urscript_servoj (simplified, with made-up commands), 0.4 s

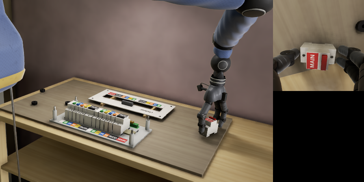R joints 87 66 -112 85 -65 1 135, 704 -657 52, -1 0 -100, 90 -44 -1, 88, tips 0 -56 177, 15 55 178, -15 55 179. Torso joints 869. Base. Camera -532 -772 598, 89 32 -33, 37 -93 8
servoj([1.5173, 1.1583, -1.9618, 1.4791, -1.1379, 0.0135, 2.3507])
rq_move(107)
set_thumb([0.000, -0.056, 0.177])
set_index([0.015, 0.055, 0.178])
set_middle([-0.015, 0.055, 0.179])
set_torso([0.869])
set_base([0.000, 0.000, 0.0000])

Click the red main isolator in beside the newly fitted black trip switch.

servoj([1.5150, 1.1587, -1.9615, 1.4793, -1.1343, 0.0119, 2.3505])
rq_move(120)
set_thumb([0.000, -0.052, 0.177])
set_index([0.015, 0.050, 0.178])
set_middle([-0.015, 0.051, 0.179])
set_base([0.000, 0.000, -0.0002])
